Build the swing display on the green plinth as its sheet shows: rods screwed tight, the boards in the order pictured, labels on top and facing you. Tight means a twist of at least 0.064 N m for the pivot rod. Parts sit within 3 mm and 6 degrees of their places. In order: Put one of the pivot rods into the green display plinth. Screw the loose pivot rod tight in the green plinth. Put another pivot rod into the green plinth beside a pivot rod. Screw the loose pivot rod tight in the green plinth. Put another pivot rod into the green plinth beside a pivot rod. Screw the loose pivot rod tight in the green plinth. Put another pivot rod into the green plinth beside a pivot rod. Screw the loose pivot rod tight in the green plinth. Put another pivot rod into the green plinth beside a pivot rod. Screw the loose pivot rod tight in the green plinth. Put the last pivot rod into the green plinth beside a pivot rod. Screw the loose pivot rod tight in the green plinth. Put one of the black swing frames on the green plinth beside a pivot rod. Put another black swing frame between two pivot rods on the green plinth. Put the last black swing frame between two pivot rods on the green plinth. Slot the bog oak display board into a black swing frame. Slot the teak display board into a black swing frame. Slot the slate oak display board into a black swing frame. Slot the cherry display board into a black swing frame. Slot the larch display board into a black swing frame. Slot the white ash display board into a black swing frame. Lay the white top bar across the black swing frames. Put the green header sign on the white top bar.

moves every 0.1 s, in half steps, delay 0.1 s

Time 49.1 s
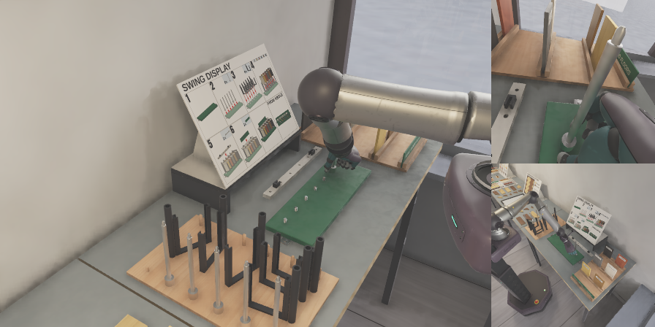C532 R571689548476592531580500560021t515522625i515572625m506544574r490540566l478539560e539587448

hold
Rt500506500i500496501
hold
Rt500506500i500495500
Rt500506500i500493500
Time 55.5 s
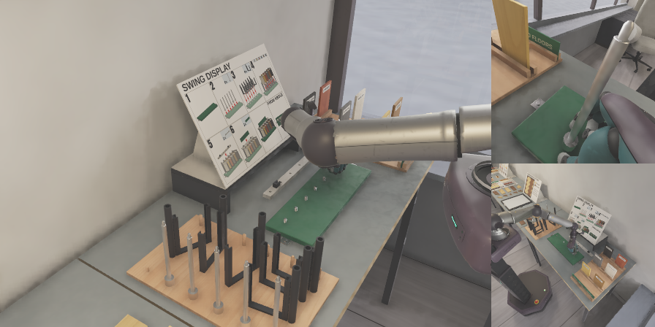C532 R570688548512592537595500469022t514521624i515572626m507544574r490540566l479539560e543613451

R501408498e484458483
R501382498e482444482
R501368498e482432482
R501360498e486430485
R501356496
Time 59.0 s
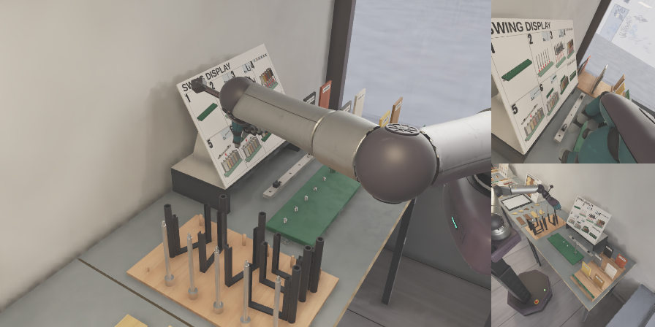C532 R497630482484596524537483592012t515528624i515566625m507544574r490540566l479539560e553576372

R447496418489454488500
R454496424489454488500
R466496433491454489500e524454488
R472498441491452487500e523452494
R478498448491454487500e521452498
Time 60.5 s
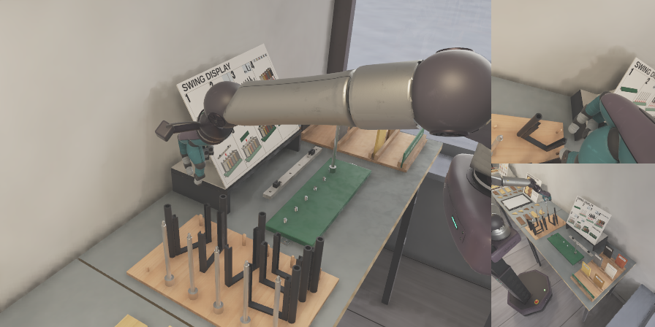C532 R473631443498600504447496585012t515528624i515566625m507544574r490540566l479539560e561556372

R432548426e473580486
R456552451
R480546477
R495530494
hold
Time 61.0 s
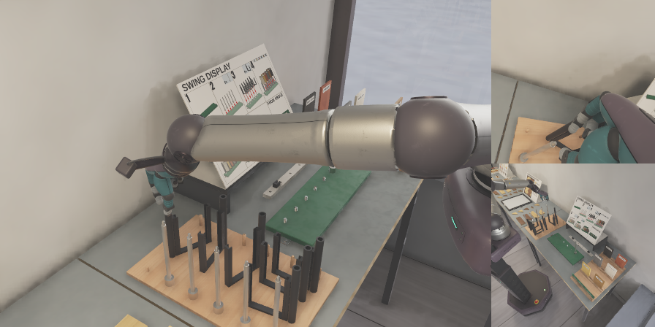C532 R461640431499600504447496585012t515528624i515566625m507544574r490540566l479539560e557567370

hold
hold
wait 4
R505498504
hold
hold
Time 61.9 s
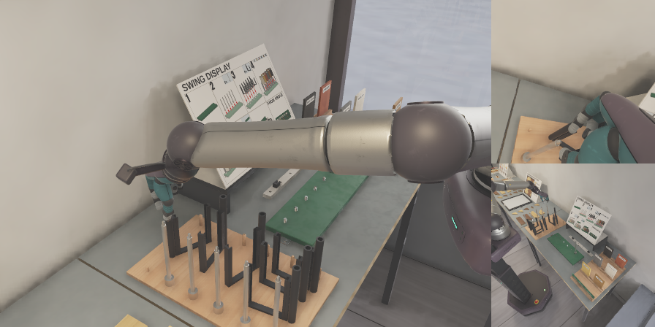C532 R461642431498600504447496585012t515528624i515566625m507544574r490540566l479539560e557568370

hold
R499510504
R496524505499500502500
R496546505
R499560504
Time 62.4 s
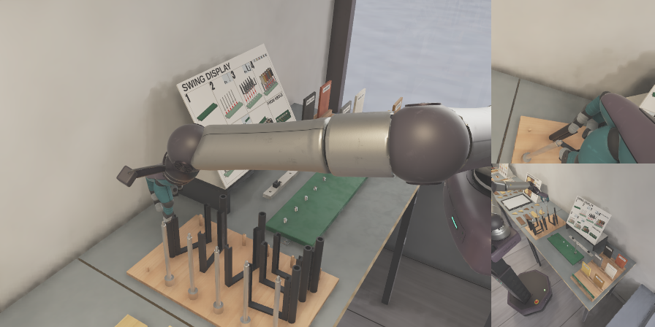C532 R461645431498600504447496585012t515528624i515566625m507544574r490540566l479539560e556569370

R501556502
R503544503
R503524503
R503512503
hold
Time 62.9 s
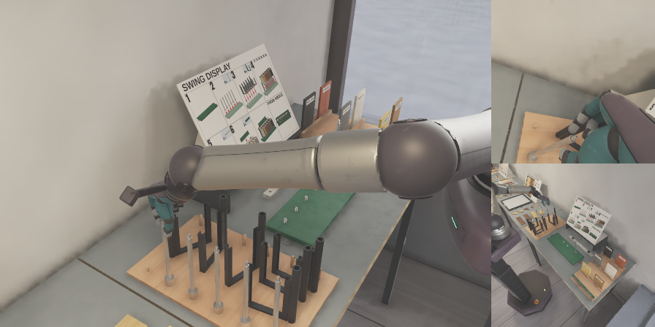C532 R461654431497600504447496585012t515528624i515566625m507544574r490540566l479539560e554574371

Rt500506500i500495500
hold
Ri501494500
Rt501505500i501494500
Ri501494500
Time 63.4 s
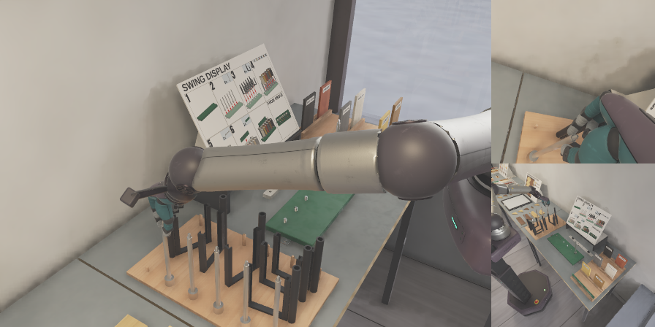C532 R461654431497600504447496585002t515534624i516559626m507544574r490540566l479539560e554574371

Rt500504500i500494500
Rt500502499i500497499
Rt500508497i501492497m500500498r500500498l500500498
Rt501514495i502487494m500500497r500500497
Rt502515495i503486495m500500497r500500497l501500497
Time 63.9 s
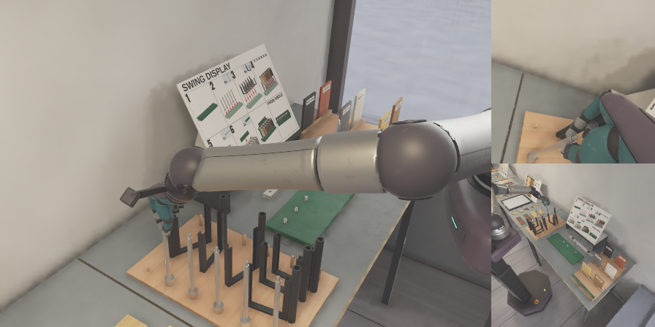C532 R461654431497600504447496585000t515536624i516556625m507544573r490540564l479539558e554574371

Rm500500497r500500497
Rm500500497r500500497l501501497
Ri501486494m500500497r500500497
Rm500500497r500500497l500500498
Rm500500497r500500497l500500498
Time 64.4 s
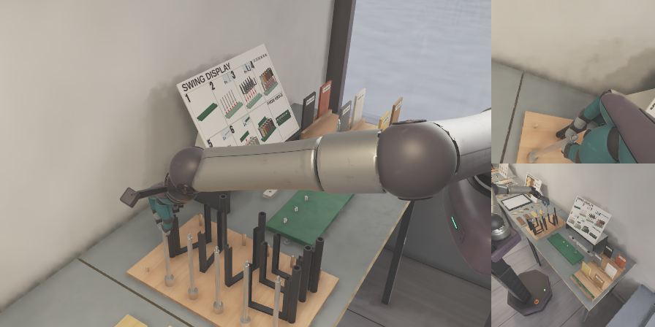C532 R461654431497600504447496585000t515536624i516556625m507544568r491540560l479540554e554574371

hold
Ri502487495m500500497r500501498l500501498
R501490502
R502478501
R501452502m500501498r499501499l500501499
R504422501
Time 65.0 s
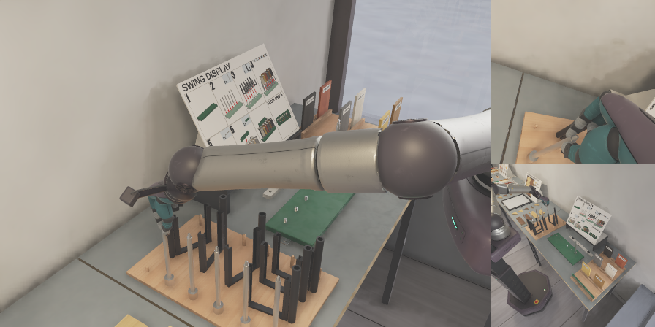C532 R461652431497600503447496585000t515536624i516556625m507544564r491541557l479541552e555573371

R507392506e516448501
R513374512r500502499
R526368524
R540372541
R558386559
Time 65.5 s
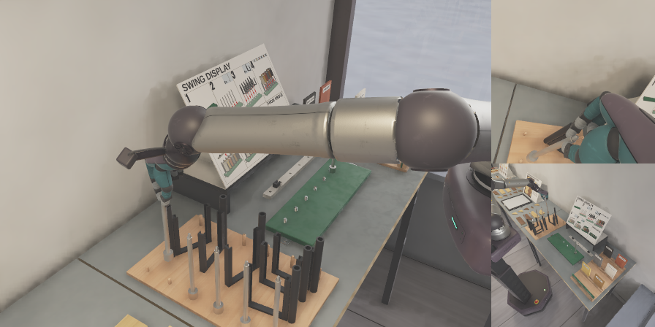C532 R463630433497600503447496585000t515536624i516556625m507545563r490543556l478541551e560559371

R571406576
R580428582500494500500
R578450580500482500500
R573464572498470499500
R566472566498460499500
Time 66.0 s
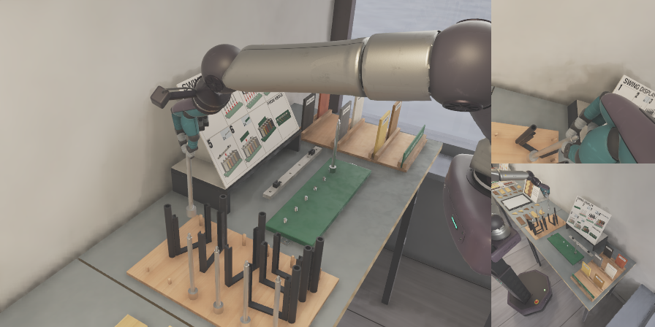C532 R477614448497600503442496582000t515536624i516556625m507545563r490543556l478541551e568539378

R561474562496454499500e547394600
R559476561496452499500e552396618
R564476565495452496500e557404632
R571478571497452497500e562414642
R580480580496452499500e566428641
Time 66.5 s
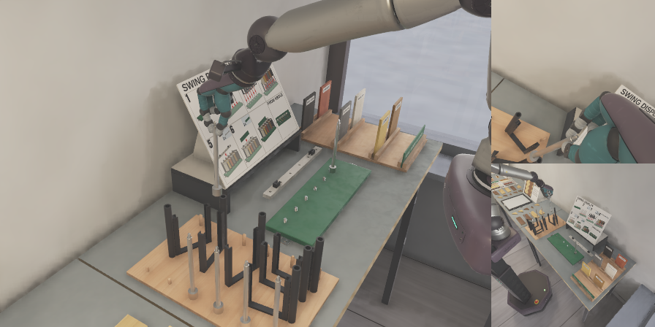C532 R489609461498600499420499560000t515536624i516556625m507545563r490543556l478541551e579518402

R590486591496454499500
R596492599498456499500
R599498603498456499500
R601504603500456500500
R601508603500456500500
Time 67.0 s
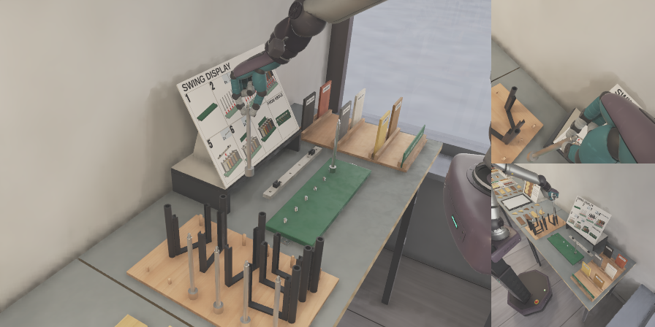C532 R508608479500600497405501531000t515536624i516556625m507545563r490543556l478541551e591510426

R601514603501456502500
R601520603501458502500t503515495
R594524599501456504500e484522575
R588528591503456505500e477528577
R577530579503454505500
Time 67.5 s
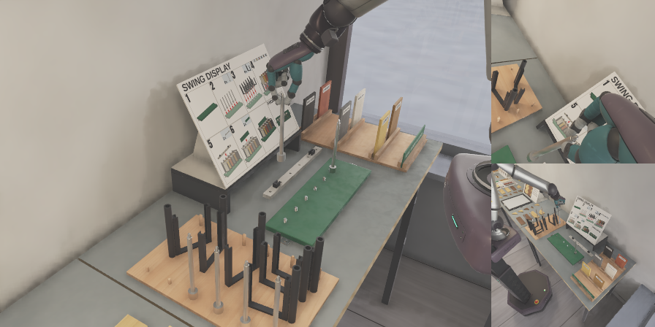C532 R527612500500600498400500501000t515536624i516556625m507545563r490543556l478541551e591513442

R567532568503452505500
R561532562503452505500
R556532556501450504500
R556530556501454504500
R558528557499458502500
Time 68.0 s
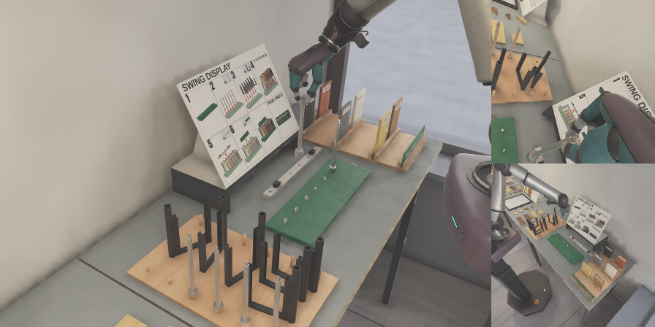C532 R540618514497600499405497468000t515536624i516556625m507545563r490543556l478541551e587520458

R564532565499468502500
R576540575
R582556583
R580576580
R566592566e501570580
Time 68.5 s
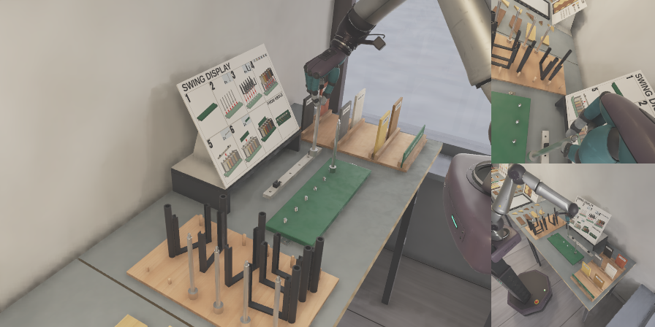C532 R554627528496600498413496452000t515536624i516556625m507545563r490543556l478541551e588530475

R547604545e496570568
R528596525e493562552
R514576510e494546536
R508548502
R503524497
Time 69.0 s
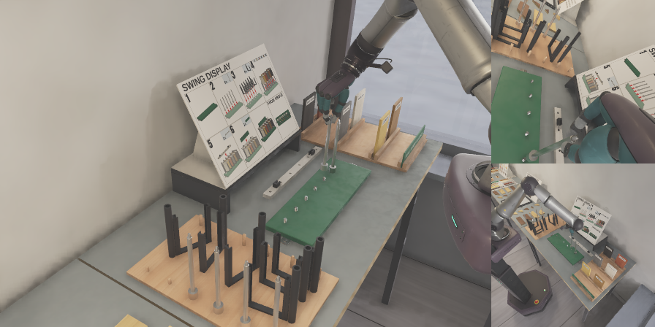C532 R562646536496600498413496452000t515536624i516556625m507545563r490543556l478541551e588542485

hold
hold
hold
hold
hold
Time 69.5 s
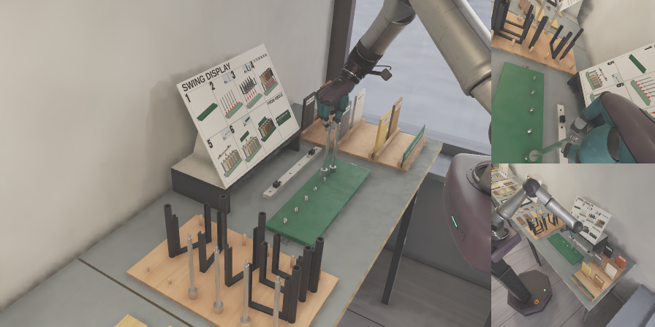C532 R562648536496600498412496452000t515536624i516556625m507545563r490543556l478541551e587543486

R501496496
R502496494
hold
hold
R501498496
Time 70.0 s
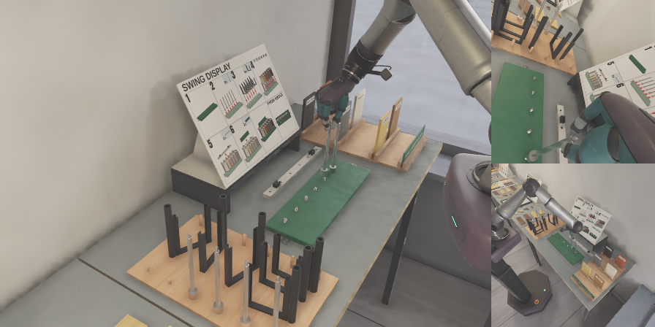C532 R562648536496600498412496452000t515536624i516556625m507545563r490543556l478541551e587542485

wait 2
R504502495
R506506495
R506506495
R506504495
R503500497
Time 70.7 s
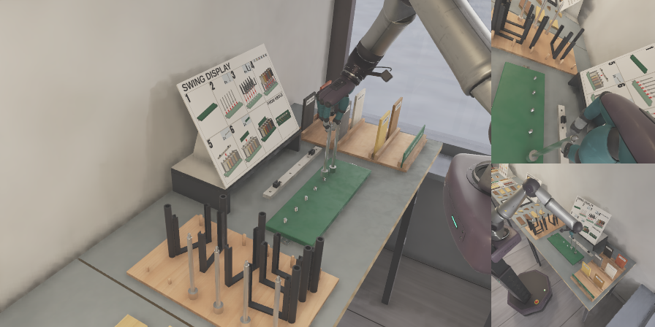C532 R562649536496600498412496452000t515536624i516556625m507545563r490543556l478541551e587543486

hold
hold
hold
R503500497
R505504497
